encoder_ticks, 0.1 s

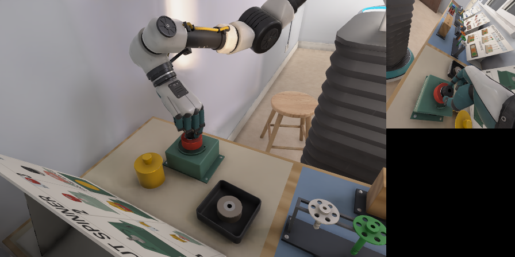R joints 45 25 60 57 -107 -87, 528 -341 116, 0 0 -100, 8 100 0, 15, tips 15 25 124, 15 67 126, 6 44 74, -10 40 66, -21 39 59. Torso joints 398. Base. Camera 861 -9 486, -57 -55 -61, -65 76 -8
2555,2329,2732,2693,825,1062,15,15,25,124,15,67,126,6,44,74,-10,40,66,-21,39,59,398,0,0,2048

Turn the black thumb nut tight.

2544,2333,2749,2700,835,1086,14,15,27,124,15,61,125,6,44,74,-10,40,66,-21,39,59,398,0,0,2048
